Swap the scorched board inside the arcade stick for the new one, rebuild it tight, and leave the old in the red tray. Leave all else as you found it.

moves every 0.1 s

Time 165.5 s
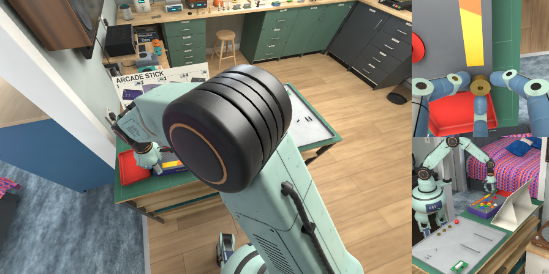C556 R448648314500600500453500412030t500477646i520511646m480512646e504533275

R500500500500559500500
R500500500500559500500
R500500500500560500500i501501500m499501500
R500500500500560500500t500499501
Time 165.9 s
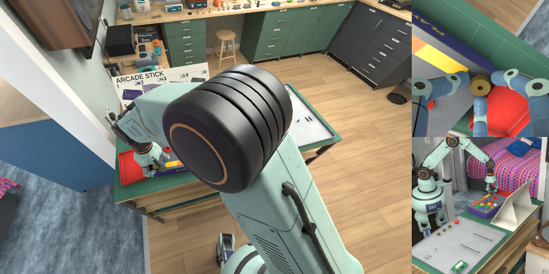C556 R448648314500600501402500481033t500475646i521512646m479512646e504533275

R500500500499560500500
R500500500499560500500
R500500500500559500500
R500500500500560500500
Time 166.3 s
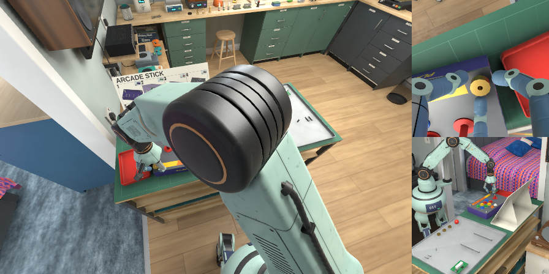C556 R448648314500600500424500566035t500474647i522513646m478513646e504533275

R500500500500560500500
R500500500500560500500
R500500500500559500500
R500500500500559500500
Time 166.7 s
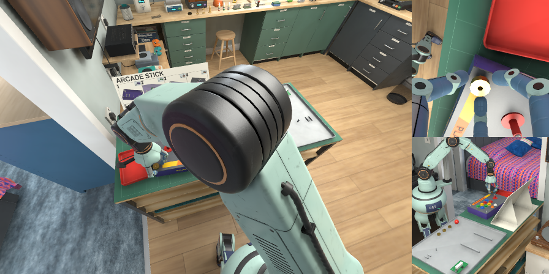C556 R448648314500600500503500600035t500474647i522513646m478513646e504533275

R500500500500560500500
R500500500500559500500
R500500500500559500500
R500500500500560500500
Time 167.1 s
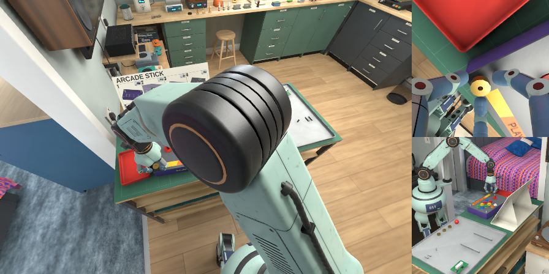C556 R448648314500600500581500559035t500474647i522513646m478513646e504533275

R500500500500560500500t500506500i496498501m503498501
R500500500500560500500
R500500500500556500500t500506500i496497500m504498500
R500500500500535500500t500504500i495497500m505497500
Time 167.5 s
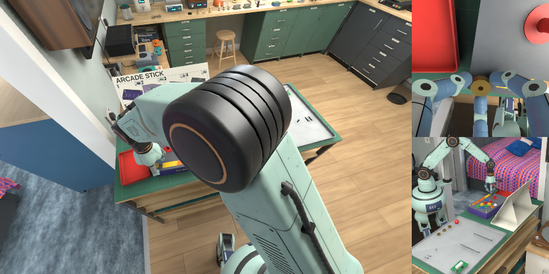C556 R448648314500600500597500476026t500480647i518511647m481511647e504533275

R500500500500512500500t500503499i496498499m503498499
Rt500506497i492495496m508495496
Rt500509495i488493493m511494494
R500500500500496500500m510494495
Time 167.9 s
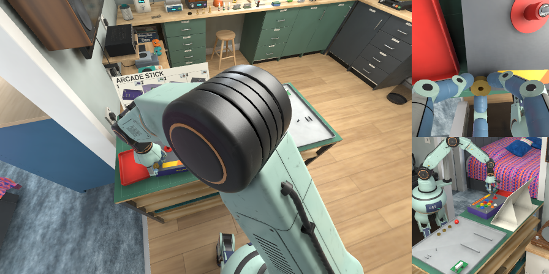C556 R448648314500600500594500466020t500482646i516509646m484509646e504533275

R500500499500475500500
R500499499500453500500i490494495
R500499499500442500500m510495495
R500499500500440500500t500510496i488493494m512494494
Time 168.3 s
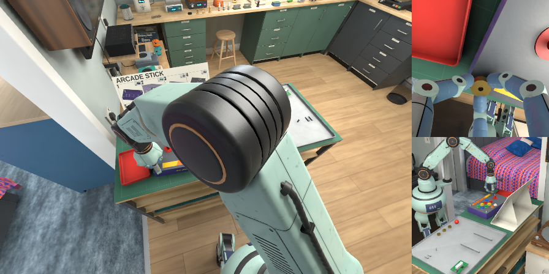C556 R448648314500600500597500523020t500482646i515509646m484509646e504533275

R500499500500440500500t500511495i486492492m513493493
R500499500500441500500t500512495i486491492m514493493
R501499500500441500500m514493492
R501499500500440501500
